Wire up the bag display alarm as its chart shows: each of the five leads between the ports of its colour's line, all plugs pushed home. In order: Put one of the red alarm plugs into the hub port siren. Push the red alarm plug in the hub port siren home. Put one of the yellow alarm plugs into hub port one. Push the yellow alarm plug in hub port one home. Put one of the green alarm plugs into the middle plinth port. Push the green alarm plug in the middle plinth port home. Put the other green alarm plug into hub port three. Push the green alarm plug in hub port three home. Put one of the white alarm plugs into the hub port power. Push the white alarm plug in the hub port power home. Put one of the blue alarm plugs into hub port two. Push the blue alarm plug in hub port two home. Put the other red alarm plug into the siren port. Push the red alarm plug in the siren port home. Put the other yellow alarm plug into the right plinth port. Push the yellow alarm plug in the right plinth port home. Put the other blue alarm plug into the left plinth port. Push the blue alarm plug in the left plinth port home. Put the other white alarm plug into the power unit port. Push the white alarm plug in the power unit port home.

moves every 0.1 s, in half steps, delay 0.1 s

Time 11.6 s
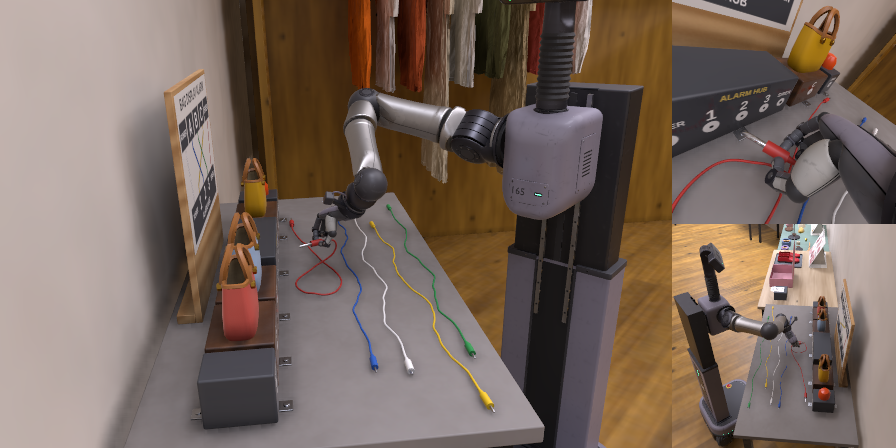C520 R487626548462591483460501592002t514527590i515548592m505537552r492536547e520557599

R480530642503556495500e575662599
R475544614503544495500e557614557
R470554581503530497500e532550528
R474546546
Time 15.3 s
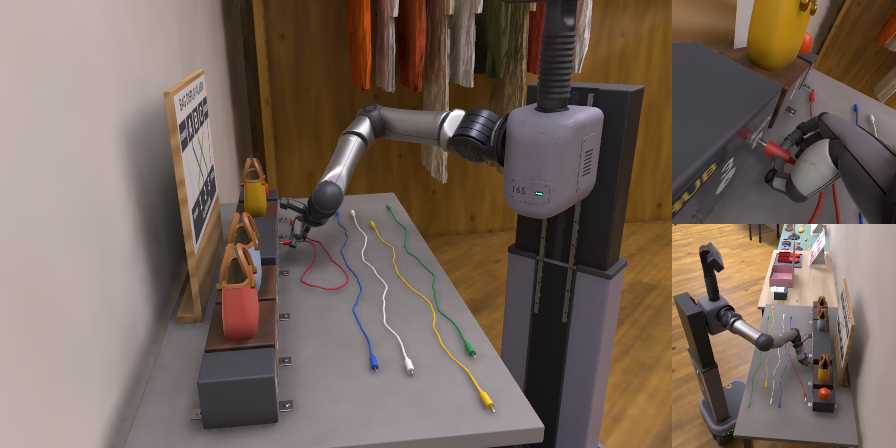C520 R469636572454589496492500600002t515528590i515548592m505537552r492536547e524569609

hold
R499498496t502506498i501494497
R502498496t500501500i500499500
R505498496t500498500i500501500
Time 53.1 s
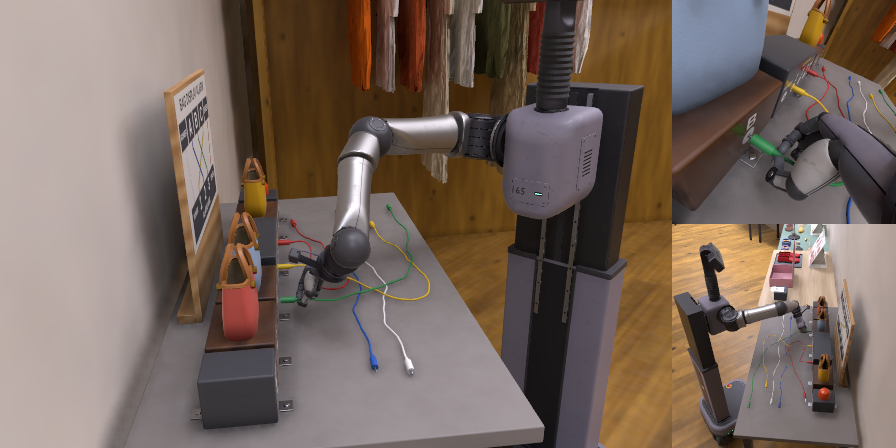C520 R479636497453588496491500600000t514530591i516545593m505537562r492534555e518564538

Rt501508496i502491495m500500497r500500497
Rt501511495i502489494
Ri502490494m500500497
Rm500500497r500500498
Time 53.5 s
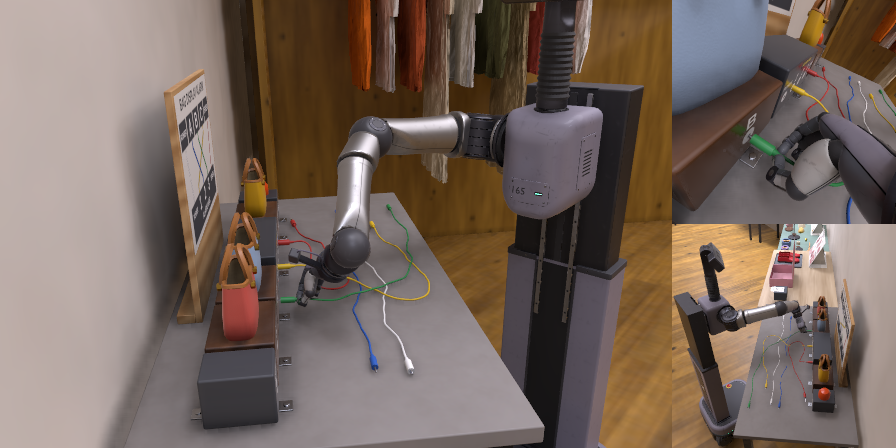C520 R479636497453588496491500600000t515530591i516544592m506537560r492534553e518564538

Rr500500498
Rm500500497r500500498
R500498500t501509495i502491494r500500498
R497496500t500506497i501494496m500500497r500500498
R493496498t500505498i501495497r500501498
R490496498i501494496m500501498
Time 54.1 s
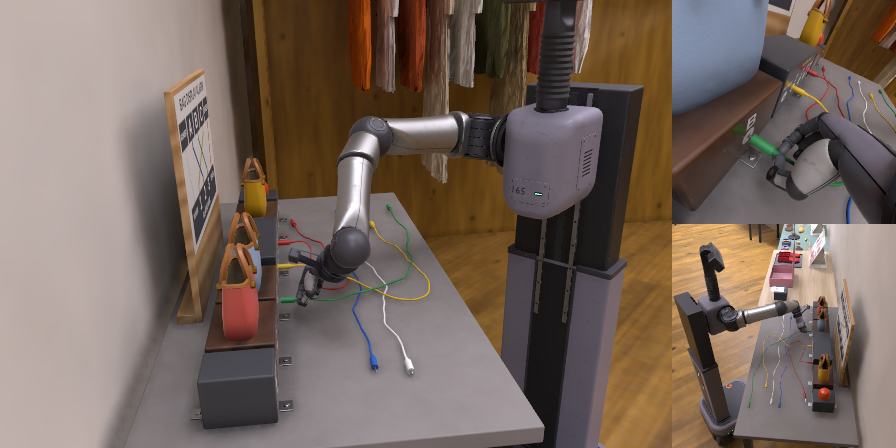C520 R478636497453588496491500600000t514530591i516544592m506537555r492534549e518564538

R486496496500500500500t501506497i501493496r500501499
R483498496t502507496i502492495r500501499
R480498496t502508496i502491494
R478498496t502509496i502490494
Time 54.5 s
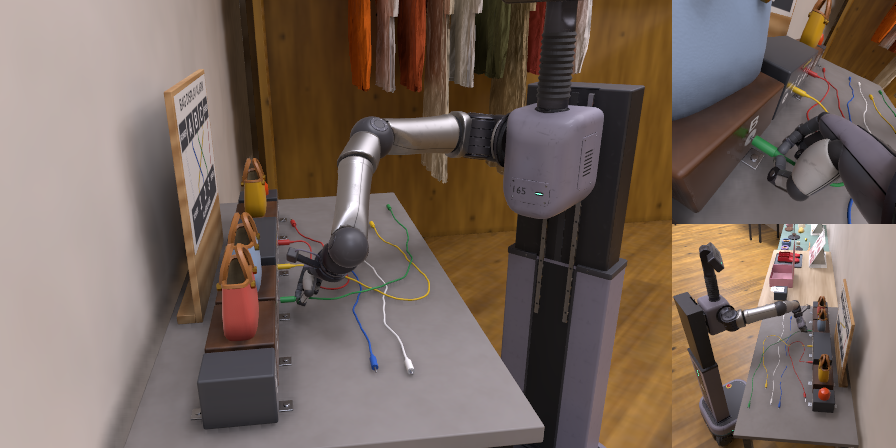C520 R478635497453588496491500600000t513531590i516545592m506538553r492536548e519565538

R475498495t502510495i502489493
hold
R477500498
R487500500i502488493
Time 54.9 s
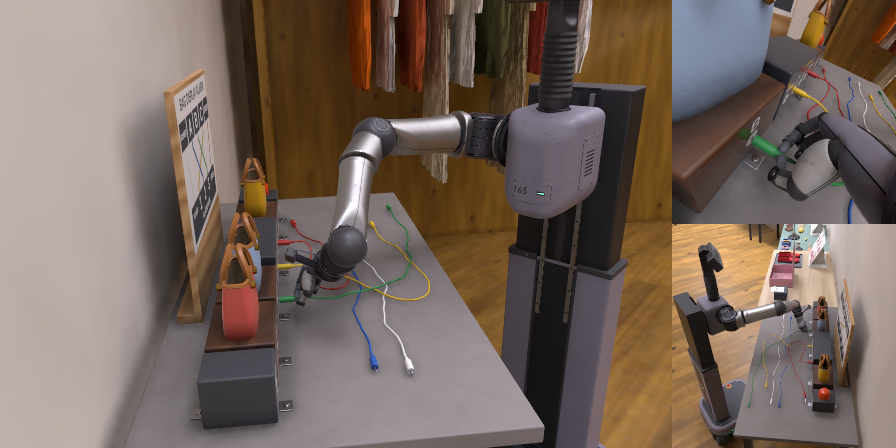C520 R477635497453588496491500600000t513531590i516545592m506538553r492536547e519565537

R497500503
R506500500
R507498502
hold
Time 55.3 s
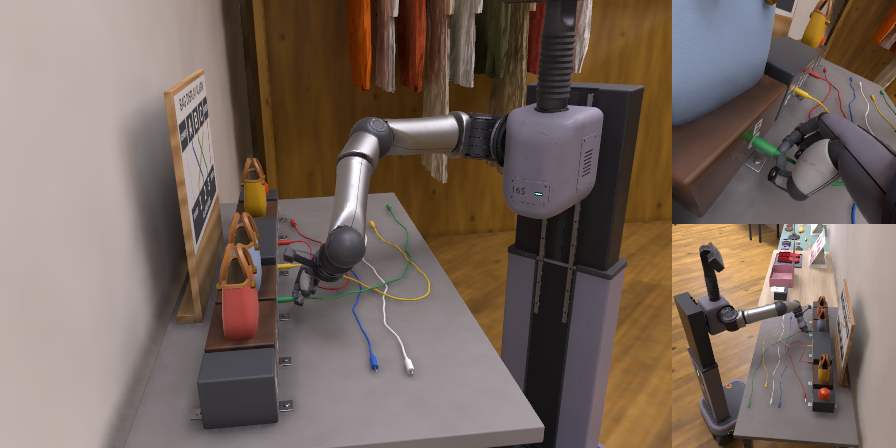C520 R477635497453588496491500600000t513531590i516545592m506538553r492536547e518564538

Rt502508496i502490494
Rt501505498i501493496m500500499r500501499
Rt501504498i501494496
Ri501494497m499500500r499500500
Rt501501499i501499498m500500502r500499502
R503496497t500496500i499507499m500499504r500499504
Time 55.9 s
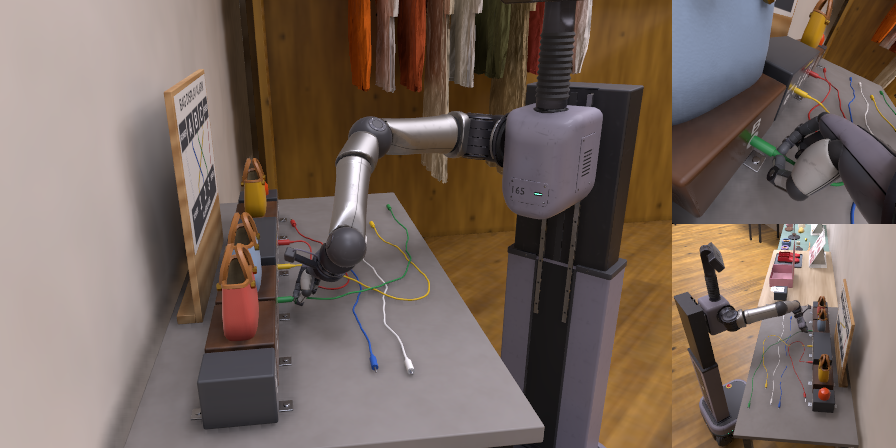C520 R477635497453588496491500600000t514530590i516544592m505538553r491536547e518564538

Rt500492500i499512499m500499508r501497506
Rt500492501i498512500m500500505r500498506
Rt500495500i499507500m500500505
Rm500500503r500500503
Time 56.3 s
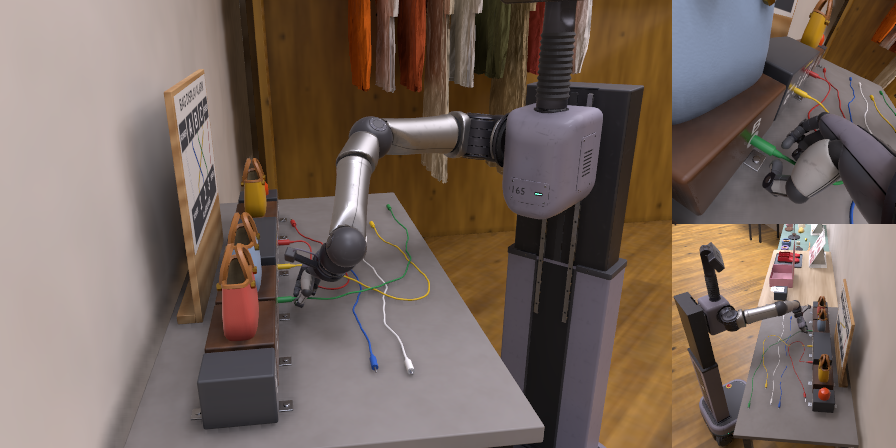C520 R477635497453588496491500600011t514523591i514556591m505537560r492533554e518564538

hold
R504494502
R511478504
R519458513500504500500
R535444541500514500500
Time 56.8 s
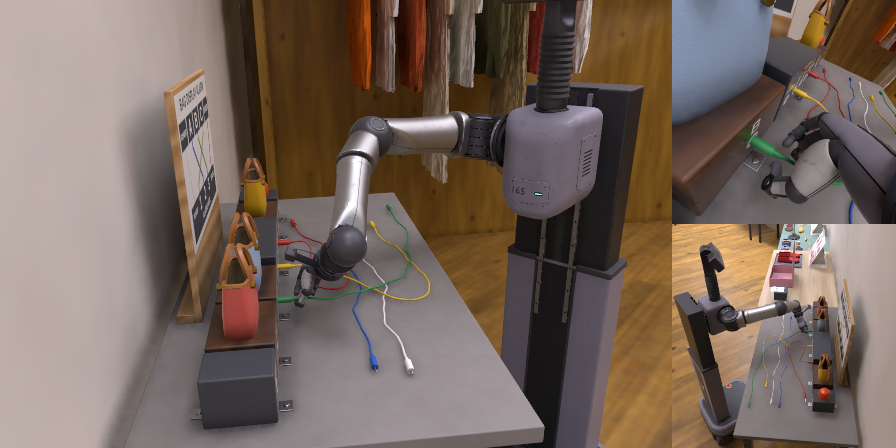C520 R477634497453588496491500600012t514522590i514558591m505537562r492534556e518562539

R551442575500524500500e486446563
R563452612500534500500e486438581
R568466640500540500500e490432593
R570480654500544500500e494440600
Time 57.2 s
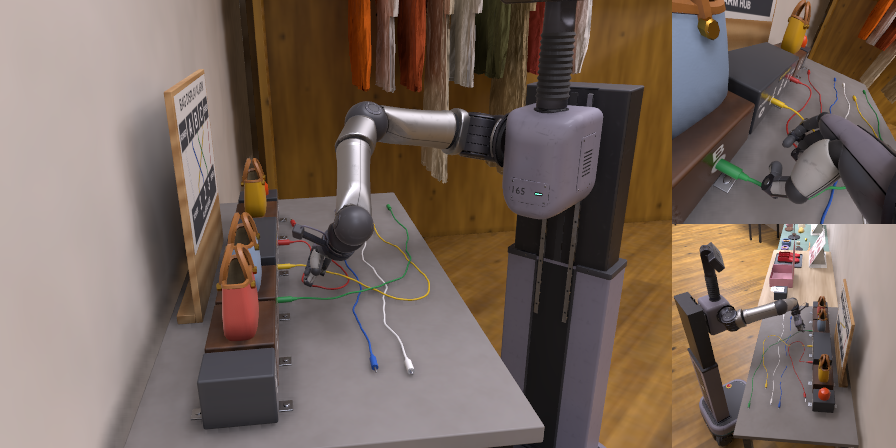C520 R484626509452588501503500600012t514522590i514558591m505537562r492534556e516553550

R571490661502546499500e498450605
R569496662502548499500e500466616
R569500662502548499500e507472618
R569500662502548499500e514478626
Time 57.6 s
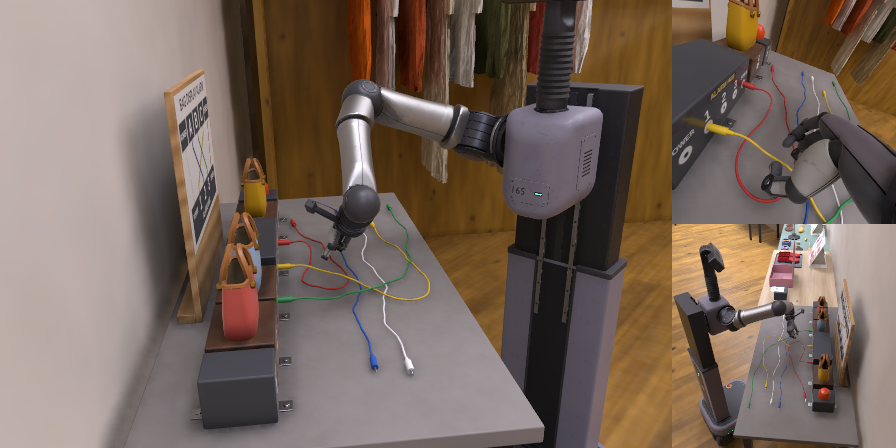C520 R493624530453588511523501597012t514522590i514558591m505537562r492534556e516547563

R569500662503546500500e524474622
R569500662503546500500e531488634
R569500662502546499500e545480628
R571502661502546499500e561454604
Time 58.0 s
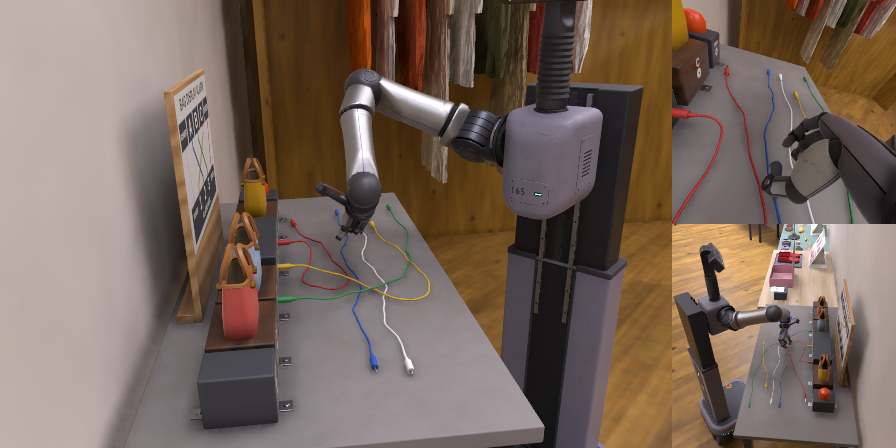C520 R503624556457588522546501589012t514522590i514558591m505537562r492534556e519543583

R571504658502546499500e575416562
R571502661502546499500e584390517
R569498662502548499500e585382479
R568496664500548500500e579392453
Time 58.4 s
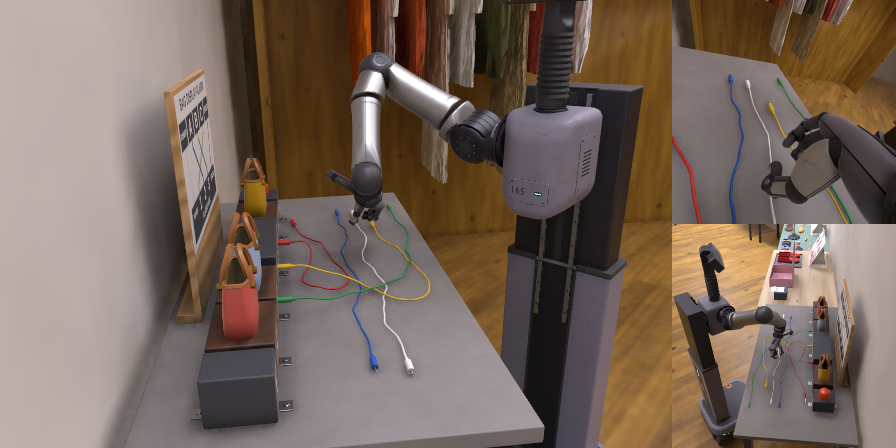C520 R515625584465588532567500574012t514522590i514558591m505537562r492534556e532529595

R566496665501548502500e561412434
R565496663501548502500e538438425
R565494663501546502500e512466426
R562496663501546502500e486492435
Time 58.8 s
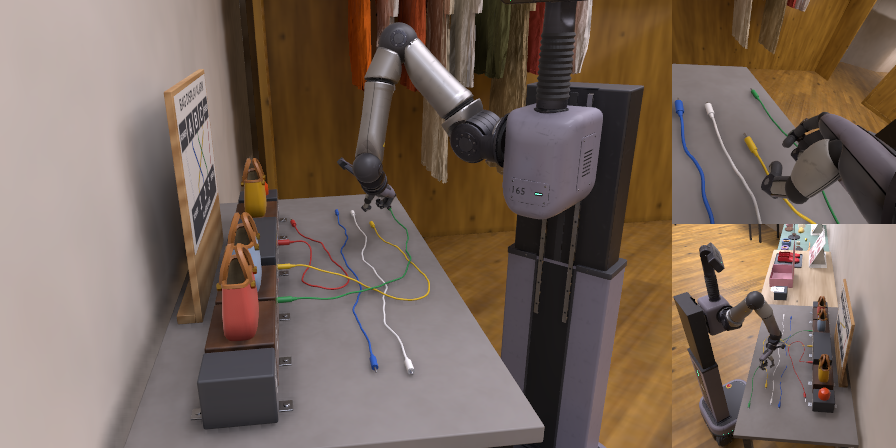C520 R526625609475588540584499555012t514522590i514558591m505537562r492534556e539518584

R561498662503544503500e465518456
R558504659503544503500e453538488
R555514649503540503500e449554520
R542532619504534502500e448564537
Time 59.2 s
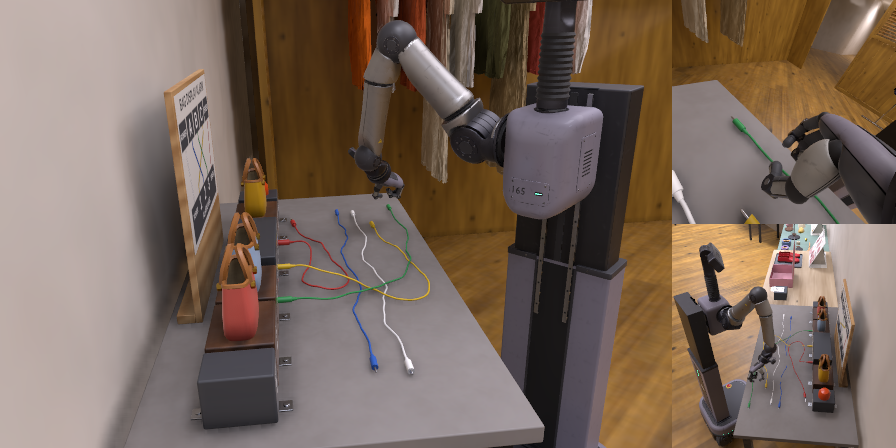C520 R536626634485588545594500533012t514522590i514558591m505537562r492534556e534521581

R531546584503526500500e453566543
R519540547503516500500
R510524521
hold
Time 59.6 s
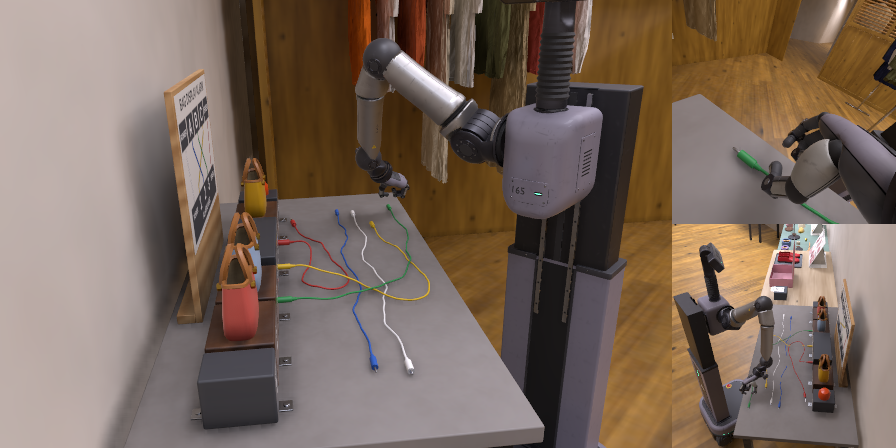C520 R541632647491588547598500519012t514522590i514558591m505537562r492534556e528530586

hold
hold
hold
hold
hold
